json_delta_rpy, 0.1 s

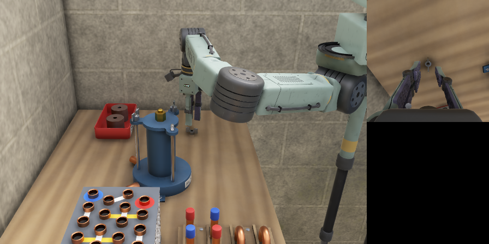R 612 -123 53, 0 0 -100, 29 96 0, 34. Base. Camera 563 933 568, 6 -89 -45, -100 -7 0

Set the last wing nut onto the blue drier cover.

{"arm": {"position": {"x": -0.4, "y": 0.3, "z": -8.7}, "rotation": {"roll": 0.1, "pitch": 0.1, "yaw": 0.4}}}
